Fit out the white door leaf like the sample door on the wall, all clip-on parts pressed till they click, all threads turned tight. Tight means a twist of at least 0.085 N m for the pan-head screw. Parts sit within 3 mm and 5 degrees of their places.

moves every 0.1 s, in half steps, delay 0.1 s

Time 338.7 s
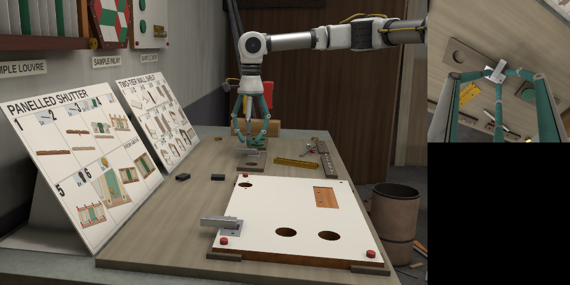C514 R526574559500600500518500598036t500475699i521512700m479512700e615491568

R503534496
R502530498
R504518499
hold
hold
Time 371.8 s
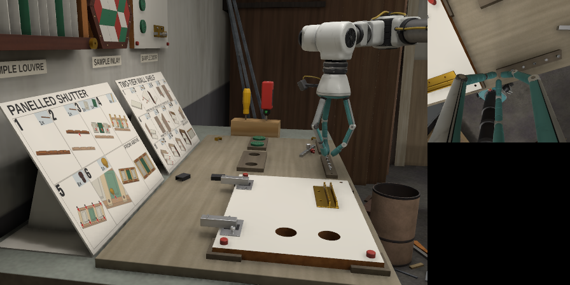C514 R575570511499600500586501550012t500488700i511506699m489506700e637489574

R521540525500512498500
R509526509
hold
hold
hold
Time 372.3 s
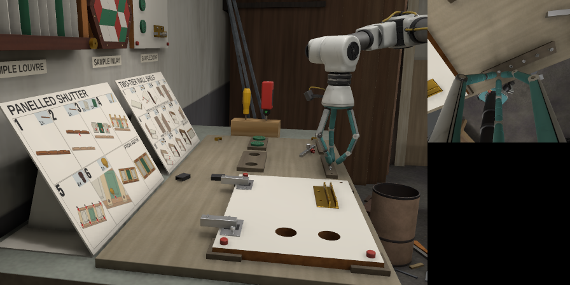C514 R580577517501600500590500543012t500488700i511506699m489506700e646489575

R500498498
R500502500
R498506500
R498510502
R496510501
R496510501
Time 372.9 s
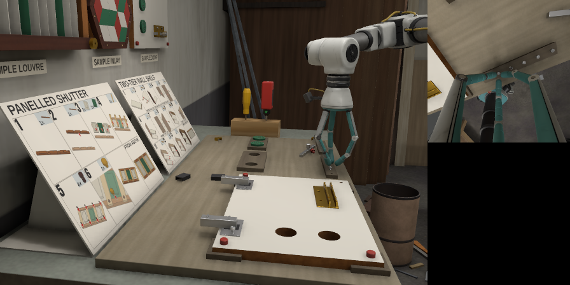C514 R580578518501600500590500543012t500488700i511506699m489506700e645489575

R498510502
R500512500
R502512498
R502512498
hold
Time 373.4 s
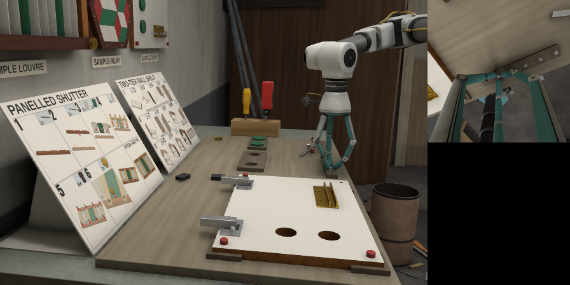C514 R579581518501600500590500543012t500488700i511506699m489506700e644489575

hold
R502498498
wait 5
R500498498t500505500i496498500m504497500
hold
Rt500506500m505497500
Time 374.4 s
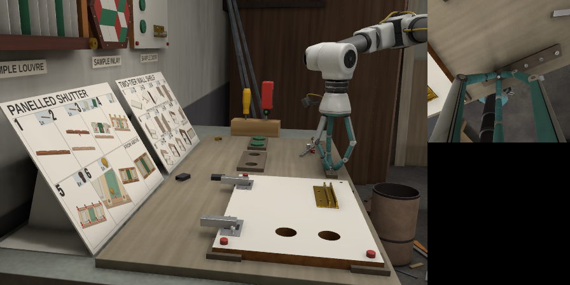C514 R579582518500600500590500543010t500489700i510506699m490506700e644489575

Rt500502499i498499499m503498499
Rt500503498i496497498m505497497
Ri495497498
R502498498
Ri496498499m504498499
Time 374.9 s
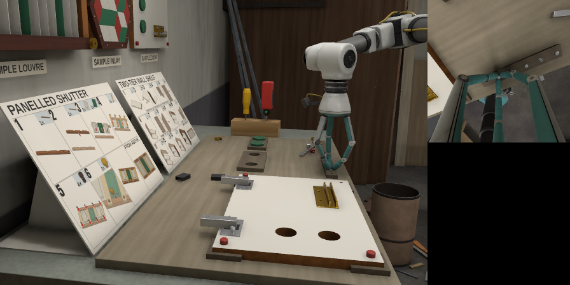C514 R579582518501600500590500543005t500491699i509505699m492504699e644489575

hold
hold
R502490498
R502480498
R501468496
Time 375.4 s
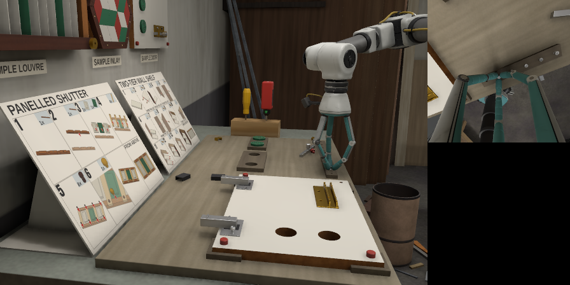C514 R579582518501600500590500543005t500492699i508505699m492505699e644488575

R499458494
R487446478
R471438460
R453446431500502500500
R437462413
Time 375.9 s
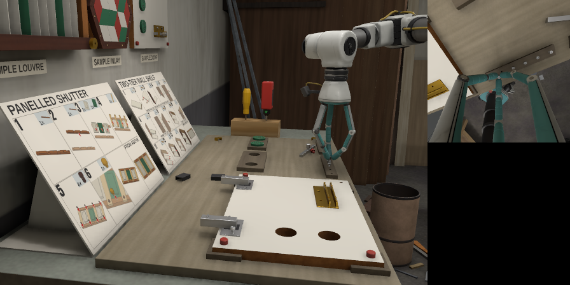C514 R577573515500600500590500543005t500492699i508505699m492505699e642489575

R427480399500504500500
R424490395
R424496395i495498498
R426498395500502502500
R426498395500504502500e384510434
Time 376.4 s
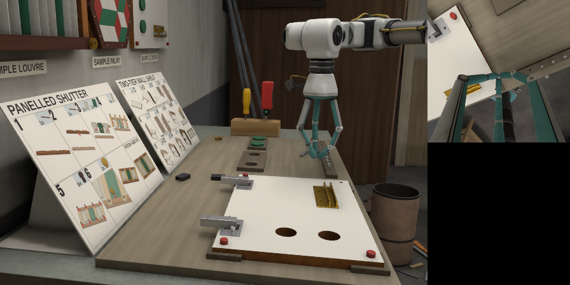C514 R562568496501600500591499541005t500492699i508505699m492505699e614492567

R424498395e389508426
R424496395500504502500e394506419
R426498395e401506414
R425496397500502502500e409506411
R425496397500502502500e416504408
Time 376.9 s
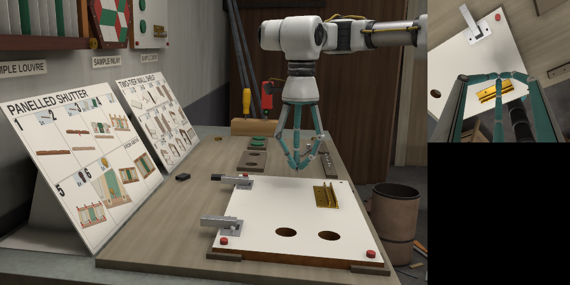C514 R544568473501600500592500539005t500492699i508505699m492505700e588494550

R425498397500504502500
R426498395
R424496395
R424496395500502502500
R425500397
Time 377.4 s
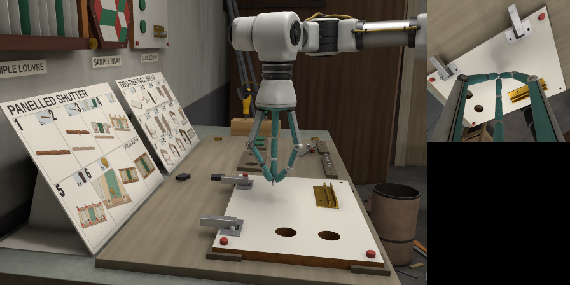C514 R527568451501600500593499537005t500492699i508505699m492505700e571495528

R427504399500504502500
R436512408i496496498
R446522424
R463530448
R480532471
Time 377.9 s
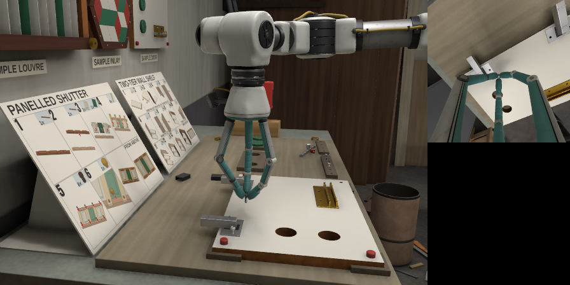C514 R512570430501600500594499535005t500491699i508504699m492505700e561496505

R494522487500502502500
Ri495498498m505497498
hold
R502498498
hold
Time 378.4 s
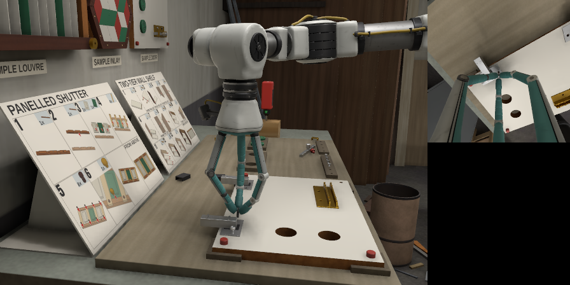C514 R509575427500600500594500535005t500491699i508504699m492505699e560498500

hold
R500500502
R497504504
R497508504
R500508500
R502506498
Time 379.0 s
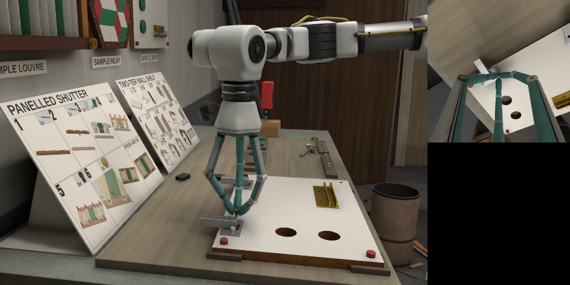C514 R508576427500600500594500535005t500491699i508505699m492504699e560499500

R502504498
R502504498
hold
R502502498
R502502498
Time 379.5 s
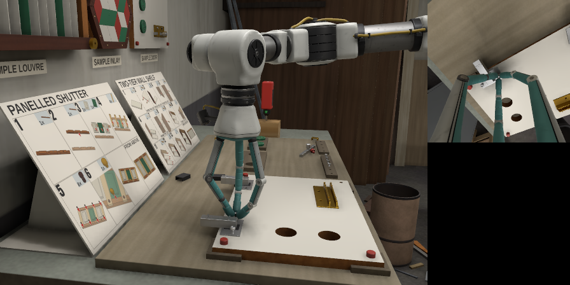C514 R508577427500600500594500535005t500491699i508505699m492504699e560499500

R502504500
R502504498
hold
R502500498
hold
